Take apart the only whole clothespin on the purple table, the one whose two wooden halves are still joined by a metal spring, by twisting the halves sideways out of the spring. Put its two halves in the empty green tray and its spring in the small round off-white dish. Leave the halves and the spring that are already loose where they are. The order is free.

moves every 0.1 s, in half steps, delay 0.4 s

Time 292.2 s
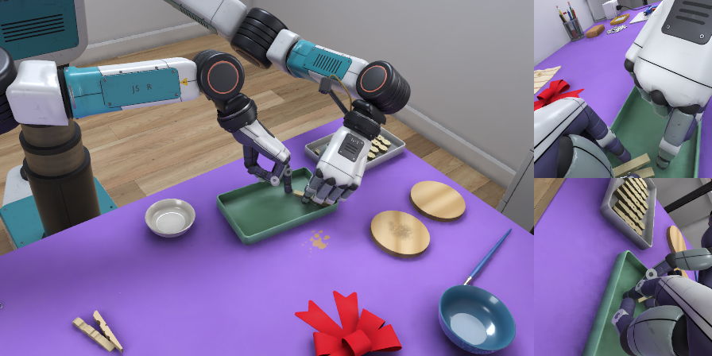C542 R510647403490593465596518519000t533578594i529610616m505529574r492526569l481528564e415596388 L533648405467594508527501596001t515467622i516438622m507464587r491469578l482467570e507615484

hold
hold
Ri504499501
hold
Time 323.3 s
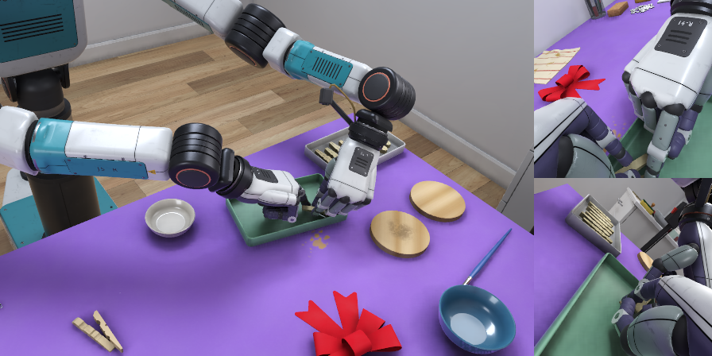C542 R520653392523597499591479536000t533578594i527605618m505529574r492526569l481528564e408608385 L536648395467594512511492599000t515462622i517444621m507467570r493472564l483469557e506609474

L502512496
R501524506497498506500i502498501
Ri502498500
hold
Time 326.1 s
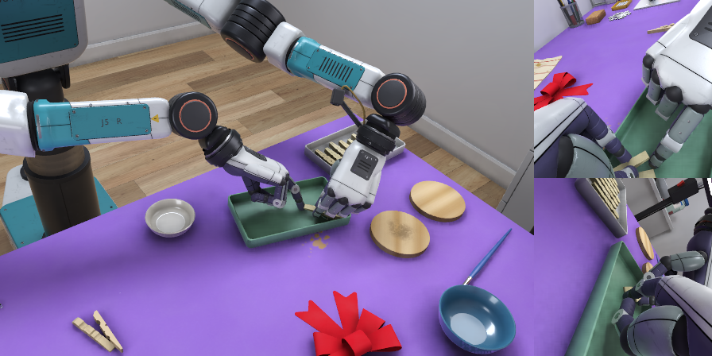C542 R516651392518591464597490521000t533578594i529610615m505529574r492526569l481528564e405602381 L537648396469594516527492596000t515458621i516440622m507467570r493472564l483469557e504602466

Ri502497501
hold
Ri503495502
R500510500
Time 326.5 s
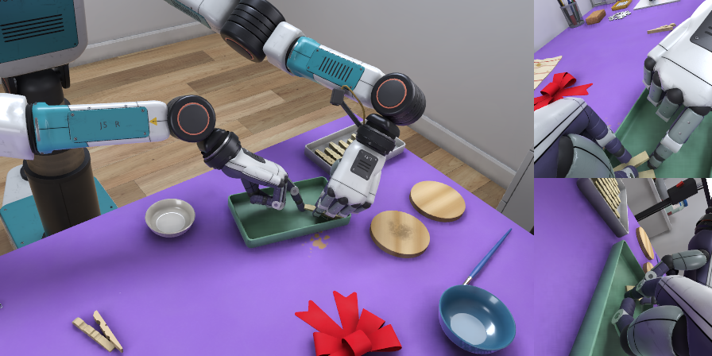C542 R515652392519591464597488521000t533578594i527612615m505529574r492526569l481528564e405604381 L537648396469594516527492596000t515458621i516440622m507467570r493472564l483469557e504601466

R504502498i504495502
R508494499
R508494499i503495503
R508500499i502496502
R504508500i501498501
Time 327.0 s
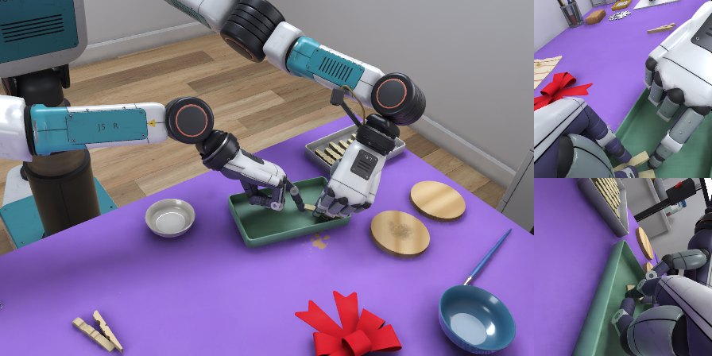C542 R515653392520591464597487521000t533578594i527613614m505529574r492526569l481528564e404604381 L537648396469594516527492596000t515458621i516440622m507467570r493472564l483469557e504601465

R498516500i501502499
R496524500i500502499
R496528500i500498501
Ri501497501
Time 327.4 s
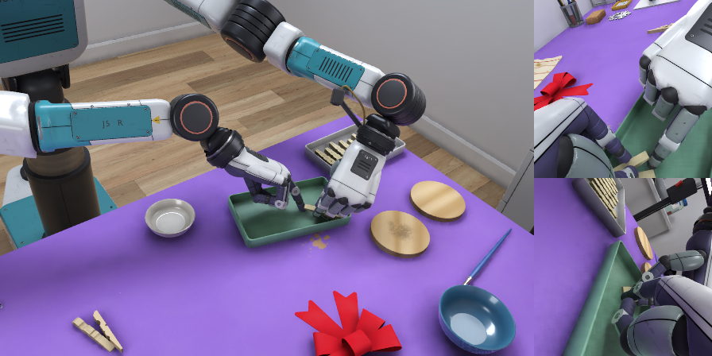C542 R517651392519591464597489521000t533578594i531607617m505529574r492526569l481528564e406603382 L537648396469594516527492596000t515458621i516440622m507467570r493472564l483469557e504602466

Ri502497501
R500520498i503496501
Ri504496501
hold
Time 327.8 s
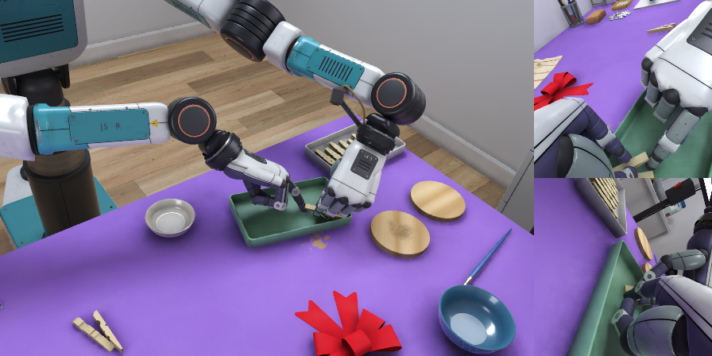C542 R516653392521591464597487522000t533578594i528612615m505529574r492526569l481528564e405604381 L538648396469594516527492596000t514458621i516440622m507467570r493472564l483469557e504601466

R502520500i505495502 L500508498
L498510496
R502520502i505494502
R502522502i506494502 L497510494
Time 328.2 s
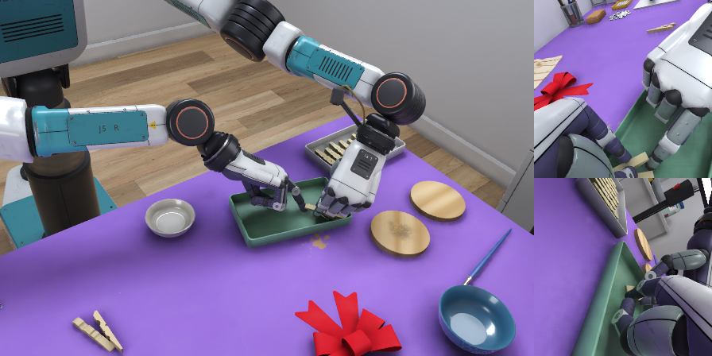C542 R516653392521591465597486522000t533578594i527612615m505529574r492526569l481528564e404605381 L538648396469594516527492596000t514458621i516441622m507467570r493472564l483469557e504601466

R504524504 L497510492
Ri507494502 L497510492
Ri507494502 L497512492
hold
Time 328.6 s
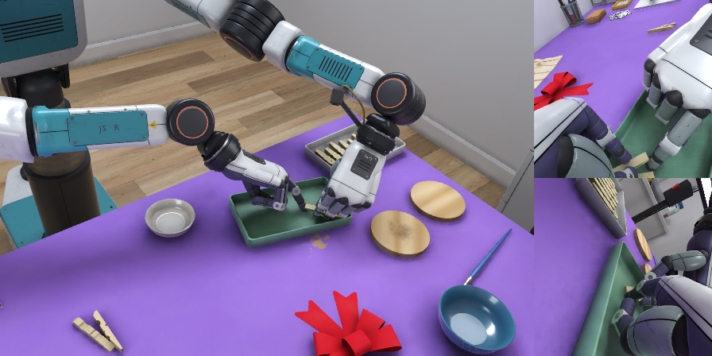C542 R517653392522591465597485521000t533578594i527611615m505529574r492526569l481528564e405605381 L538648396469594516527492596000t514459621i516441622m507467570r493472564l483469557e504601465

Ri508494502
hold
Ri509494502 Lt504471485i504523491
R502526504i509495502 L497512494
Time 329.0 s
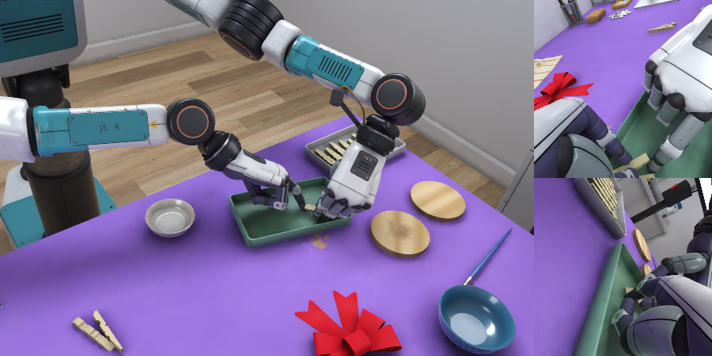C542 R517653393522591465597485521000t533578594i527610616m505529574r492526569l481528564e405605382 L537648395469594517527492596000t514460621i516442621m507467570r493472564l483469557e503600464

L497512492
R499528506i510496501 L497512490
Ri510496501 L495514489
Ri510494501 L495514489
R501528506i510494501 Lt504470486i504521489
R499526508 L500514496500500500500t503476490i502517492r499499499
Ri511492502 Lt502481493i501511495m500500502l500500502
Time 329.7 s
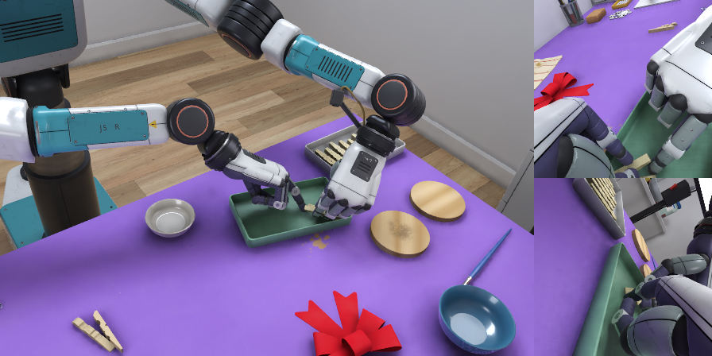C542 R517653393522591465597484521000t533578594i527610616m505529574r492526569l481528564e405606382 L537648395469594517527492596000t516458621i518446621m507467570r493472564l483469557e503599463

Ri511490503 Lt501486495i500505498m500500503r499499501l500500504
Lt501489497i500502500m500500505r500499503l500500506
R499522506 Lm500500507r500499504l500499506
R499514506495498514500i511489504e515484507 Lm500500507r500500504l500499506
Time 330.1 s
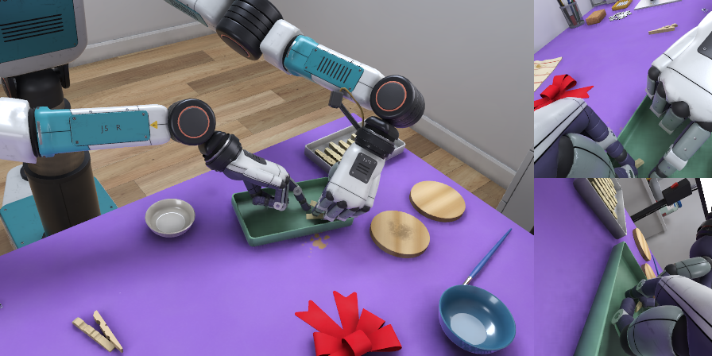C542 R517653393522591464597485520000t533578594i528614614m505529574r492526569l481528564e405606382 L537648394469594516527492596000t515456622i518449620m507467571r492471564l483469557e502599462

R497506506491498513500i510488504e518478506 Lt499490496m500500507
R497498506489498513500i509487504 Lt498490496r499500502
R494494503491498511500i507490503 Ll501500502
R486494501493498509500i504489503
